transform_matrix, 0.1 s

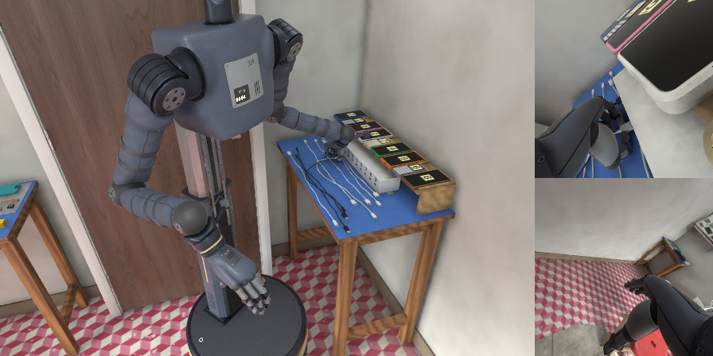R 340 -300 169, 0 0 -100, 99 17 0, 96, tips 15 -12 123, 21 106 124, 4 106 125, -13 107 122, -28 104 102. L 75 603 -4, -6 4 -100, 77 -63 -7, 2, tips 18 -34 105, 19 -59 107, 6 -43 67, -10 -40 59, -21 -40 53. Base. Camera 752 -673 830, -55 64 -54, 78 62 -5
right matrix: -0.171 0.985 -0.003 0.340 0.985 0.171 -0.002 -0.300 -0.002 -0.003 -1.000 0.169; gripper: 0.096; thumb: 0.015 -0.012 0.123; index: 0.021 0.106 0.124; middle: 0.004 0.106 0.125; ring: -0.013 0.107 0.122; little: -0.028 0.104 0.102
left matrix: 0.632 0.773 -0.056 0.075 0.775 -0.631 0.042 0.603 -0.003 -0.070 -0.998 -0.004; gripper: 0.002; thumb: 0.018 -0.034 0.105; index: 0.019 -0.059 0.107; middle: 0.006 -0.043 0.067; ring: -0.010 -0.040 0.059; little: -0.021 -0.040 0.053
base: 0.000 0.000 0.000

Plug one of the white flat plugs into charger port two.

left matrix: 0.626 0.778 -0.060 0.073 0.780 -0.622 0.072 0.604 0.018 -0.092 -0.996 0.006; gripper: 0.000; thumb: 0.020 -0.049 0.099; index: 0.021 -0.045 0.100; middle: 0.006 -0.043 0.065; ring: -0.010 -0.041 0.057; little: -0.021 -0.041 0.052
